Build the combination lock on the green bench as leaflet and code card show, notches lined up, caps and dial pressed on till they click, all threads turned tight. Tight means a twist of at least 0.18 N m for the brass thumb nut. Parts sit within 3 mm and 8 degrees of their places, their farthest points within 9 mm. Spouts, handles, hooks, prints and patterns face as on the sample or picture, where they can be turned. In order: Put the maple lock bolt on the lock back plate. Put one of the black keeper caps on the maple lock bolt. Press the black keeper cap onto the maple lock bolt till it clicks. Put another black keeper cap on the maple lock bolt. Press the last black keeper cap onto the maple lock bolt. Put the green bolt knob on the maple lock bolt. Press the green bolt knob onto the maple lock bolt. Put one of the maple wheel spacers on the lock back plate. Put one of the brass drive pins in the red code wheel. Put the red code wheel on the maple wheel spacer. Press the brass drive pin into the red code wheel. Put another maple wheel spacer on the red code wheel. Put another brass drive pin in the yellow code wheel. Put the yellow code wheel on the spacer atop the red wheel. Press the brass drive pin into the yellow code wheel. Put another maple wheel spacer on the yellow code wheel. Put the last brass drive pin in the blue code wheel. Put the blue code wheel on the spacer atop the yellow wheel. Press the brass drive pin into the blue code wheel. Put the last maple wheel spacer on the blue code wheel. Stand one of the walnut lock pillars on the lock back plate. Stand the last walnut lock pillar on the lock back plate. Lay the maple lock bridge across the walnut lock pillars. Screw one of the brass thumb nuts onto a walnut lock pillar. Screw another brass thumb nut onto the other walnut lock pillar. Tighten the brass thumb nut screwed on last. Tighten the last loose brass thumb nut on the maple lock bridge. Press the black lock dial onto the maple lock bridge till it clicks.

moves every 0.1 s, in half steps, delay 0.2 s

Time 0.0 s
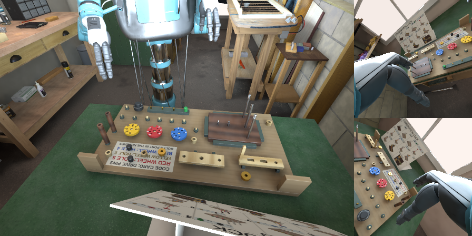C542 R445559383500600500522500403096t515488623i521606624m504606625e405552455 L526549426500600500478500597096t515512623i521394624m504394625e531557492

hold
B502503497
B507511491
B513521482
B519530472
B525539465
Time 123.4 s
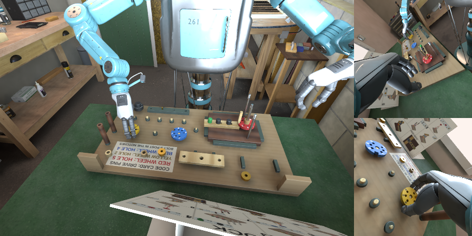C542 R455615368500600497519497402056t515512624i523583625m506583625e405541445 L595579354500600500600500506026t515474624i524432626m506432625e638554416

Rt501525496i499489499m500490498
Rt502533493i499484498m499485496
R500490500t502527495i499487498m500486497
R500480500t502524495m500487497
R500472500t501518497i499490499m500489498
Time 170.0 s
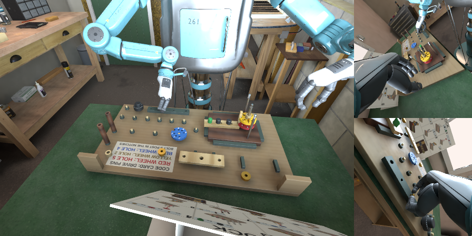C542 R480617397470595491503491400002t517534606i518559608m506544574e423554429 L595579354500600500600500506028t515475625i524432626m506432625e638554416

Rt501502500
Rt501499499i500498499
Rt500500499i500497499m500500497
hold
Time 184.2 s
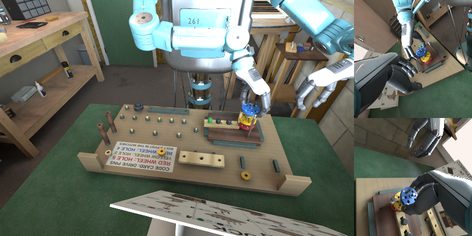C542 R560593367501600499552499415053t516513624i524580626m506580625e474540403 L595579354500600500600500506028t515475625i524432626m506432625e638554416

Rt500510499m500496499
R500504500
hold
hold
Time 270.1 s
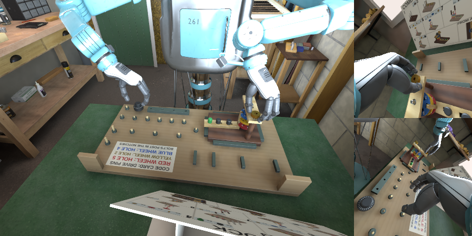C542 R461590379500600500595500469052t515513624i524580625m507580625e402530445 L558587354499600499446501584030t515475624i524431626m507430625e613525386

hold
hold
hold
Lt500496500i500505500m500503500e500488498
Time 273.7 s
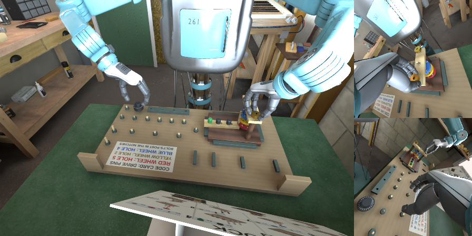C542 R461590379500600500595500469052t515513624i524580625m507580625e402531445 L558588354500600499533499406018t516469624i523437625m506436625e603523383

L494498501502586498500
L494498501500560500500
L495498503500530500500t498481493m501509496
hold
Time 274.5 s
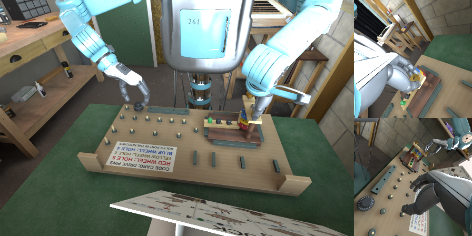C542 R461590379500600500595500469052t515513624i524580625m507580625e402531445 L558587353500600500451499413018t514469624i523437625m507435625e589520382

L496500503500412500500t501501500i500498500m500499500
L496500503500396500500t501502500i499498500m500498500
L498500500502392500500t500502500i499498500m500498500e575504509
L500500500502392502500t500503500i499497500m500497500
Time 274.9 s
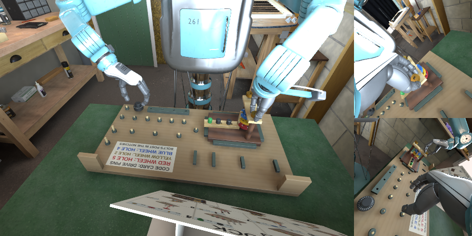C542 R461590379500600500595500469052t515513624i524580625m507580625e402530445 L558587353500600499486499401021t515471624i524435625m506434625e593522382

L502500500500394502500m500499500
L502500502500394502500t500502500i500498500e605494534
L502498502500392500500
L502500502500392500500t500501500
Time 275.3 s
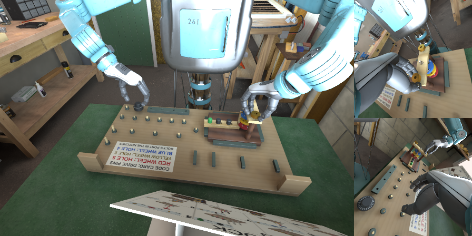C542 R461590379500600500595500469052t515513624i524580625m507580625e402531445 L558588353500600499560499420027t515473624i523432625m506431625e611522385

L502502502500396502500t501501500m500499500e580476545
L500500502500408502500
L500498502500422502500i501500500e535456524
L500500500500428500500t500501500
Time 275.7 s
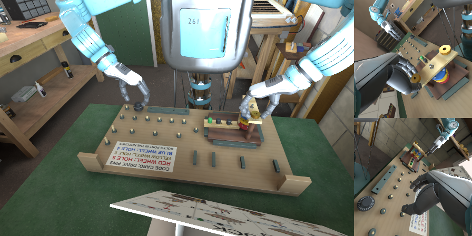C542 R461590379500600500595500469052t515513624i524580625m507580625e402530445 L558588353501600500599499486028t515474624i523431626m506431625e630519394

L500500500500434500500
L498500502500442502500e510482508
L498500502500444502500e516518511
L500502502500440500500e516542511
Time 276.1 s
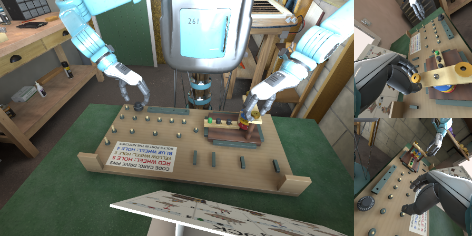C542 R461590379500600500595500469052t515513624i524580625m507580625e402530445 L558587353501600500594499534029t515475624i524431626m506431625e635509397

L500500498500426500500
L499498496498414500500
L499498496498404500500
L497498496498398500500
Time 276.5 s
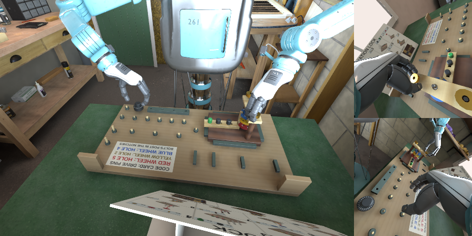C542 R461589379500600500595500469052t515513624i524580625m507580625e402531445 L558588354501600501566499575030t515476624i524431626m506431625e637515399

L498500498498394500500
L498500500498394500500e420524457
L500500500500392500500
L500500500500394500500e409524465
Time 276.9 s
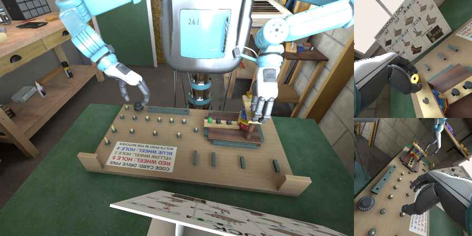C542 R461590379500600500595500469052t515513624i524580625m507580625e402531445 L558587354500600500499500600030t515476624i524431626m506431625e628522393

L498504502502406500500e419506471
L498502500502420498500e430484475
L500498500500450498500e454480485
L500500500500480500500
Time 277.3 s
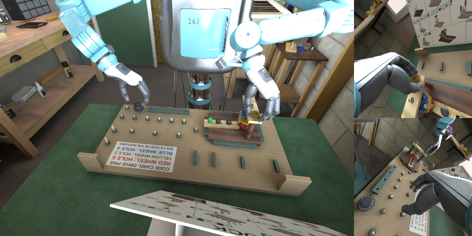C542 R461590379500600500595500469052t515513624i524580625m507580625e402531445 L558587354499600500431500572030t515476624i524431626m506431625e611525386

hold
hold
Lt500499500i500502500m500501500
L500500500500502498500t500496500i500506500m500504500e498486498
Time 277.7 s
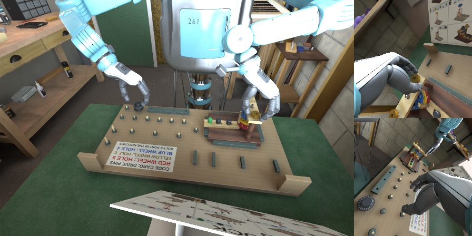C542 R461590379500600500595500469052t515513624i524580625m507580625e402530445 L558587354499600500416500555030t515476624i524431626m506431625e605523384

L500500500500504500500e495480497
Li500505499m500504500e500482498
L500500500500504500500t500497500i500501499m500505500
L500500500500512500500t500497500m500499500
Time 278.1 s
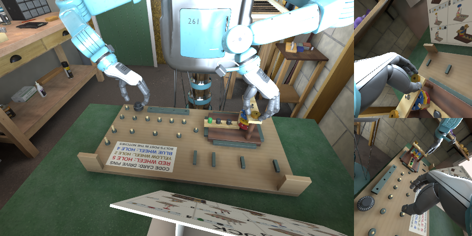C542 R461590379500600500595500469052t515513624i524580625m507580625e402530445 L558587354500600499417500556024t515473624i524435626m506433625e605521383

L500500500500546500500t500496499i499503499m500502499
L500500500500584500500t501487496i498508498m500506497
L500500500500604500500t501483494i498510497m500510496
L502500502500608500500t501481493i498510497m499510496
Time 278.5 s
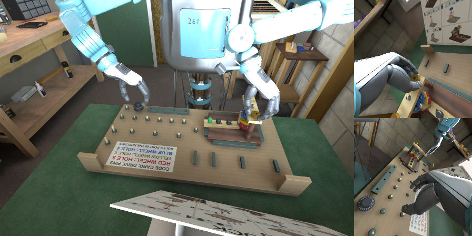C542 R461590379500600500595500469052t515513624i524580625m507580625e402530445 L557587354500600499427500568021t516471624i524436625m506434625e608519384

L502500502500608500500t501478492i499511497m499511496e588480542
L502500500500608500500t500476491i498512496m499512495
L504500499500608500500t500473489i498514495m500513494e570476545
L504500499500604500500i498513495
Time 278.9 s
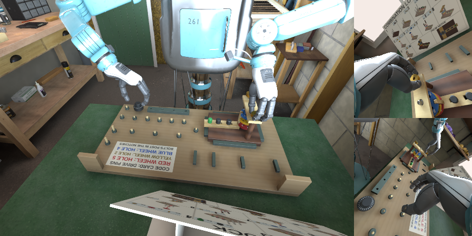C542 R461590379500600500595500469052t515513624i524580625m507580625e402531445 L557588354500600500485500599017t517469623i523438624m506436624e625515391

L504500497500586500500t500475490i498512496m500512495
L502500498500566500500t499476491i498511496
L502500498500554500500t499477491m499511495e489462496
L502500498500552500500t499479492i498510497m500510496
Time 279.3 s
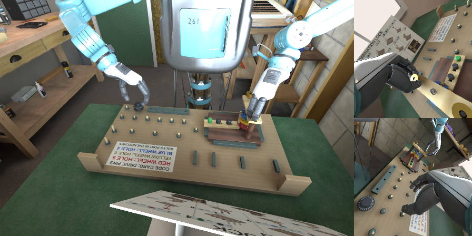C542 R461590379500600500595500469052t515513624i524580625m507580625e402530445 L558588354500600500563500578016t517469623i524439625m506436624e635510398

L503500495500550500500t499480493i499509497e493492495
L501500494500546500500e506530501
L501500494500546500500t498481493m499509496e508554500
L501500496500548500500i498508497e504558499
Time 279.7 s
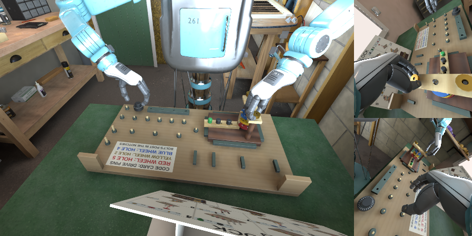C542 R461590379500600500595500469052t515513624i524580625m507580625e402530445 L558588354501600499586500552016t517469623i523439625m506436624e633504397

L501500496500558500500t498482494m499508497e495562495
L501500494502580500500t498481493m500509496
L499500496502596500500t498479492i498510497m500510496
L499500496500604502500
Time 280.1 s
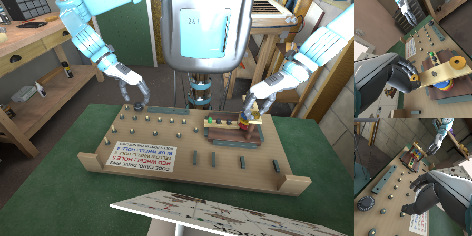C542 R461590379500600500595500469052t515513624i524580625m507580625e402531445 L558588354501600499599499513017t517469623i524439625m506436624e634516397

L497500496500608502500t498478492e407518453
L497500496500610500500
L495500497500608498500t497479492
L493500497502608498500e388494469
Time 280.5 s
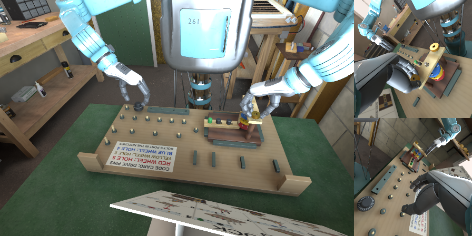C542 R461590379500600500595500469052t515513624i524580625m507580625e402530445 L558588354500600499587500451017t517469623i523439625m506436624e621523389

L493500497502608498500
L493498497500608498500
L494498499500604500500t497480493e429490494
L492500500500590498500
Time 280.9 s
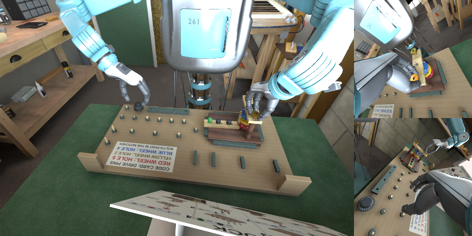C542 R461590379500600500595500469052t515513624i524580625m507580625e402531445 L559588354500600500517500401017t516469623i523438625m506436625e599522383

L492498502500566498500
L492498502500536500500
L494500501
Lt497481493
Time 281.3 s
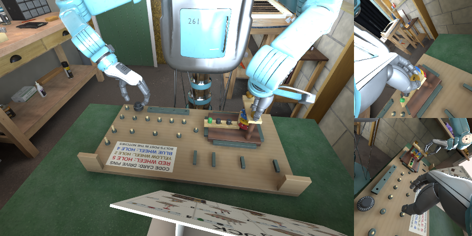C542 R461590379500600500595500469052t515513624i524580625m507580625e402530445 L558588353500600500455500411017t516469623i523439625m506436625e589521382

Lt497482493
L495500503500496500500t498489497i499506498m500506498
L495500503500490500500t500498500i500501500m500501500
L493500504500470500500t500501500i500499500m500499500
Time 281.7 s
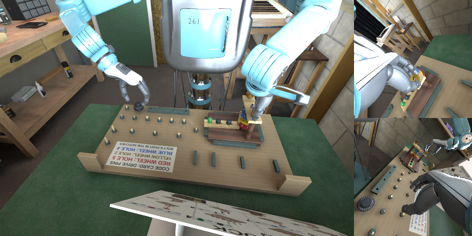C542 R461590379500600500595500469052t515513624i524580625m507580625e402530445 L558588353500600500450500414017t515469623i523439625m506435625e588520382

L495500503500434500500t500501500i500498500m500499500e518506500
L496500501500406500500t500502500i500498500m500498500
L498500500500394500500t500502500i499498500m500498500
L498500500500392502500t500503500i499498500m500497500e586504511
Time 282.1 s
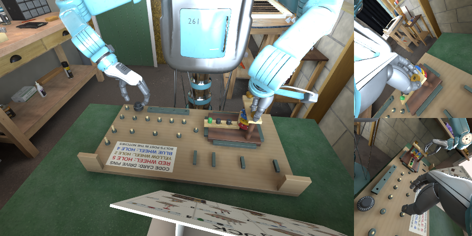C542 R461590379500600500595500469052t515513624i524580625m507580625e402530445 L558588353500600499472499404021t516471624i524436625m506433625e590521382

L500500500500392502500i499499499m500499499
L502498500500394502500
L502500502500394502500m500501500e603492535
L502500502500394502500
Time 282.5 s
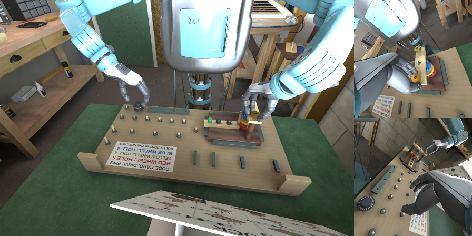C542 R461590379500600500595500469052t515513624i524580625m507580625e402531445 L557588353500600499548499412026t515473624i523433625m506431625e607522384

L502500502500392502500i500499501
L500500502500398502500t500501500i500498501m500499500e576474544
L500500502500412502500
L500500502500422500500e531452520
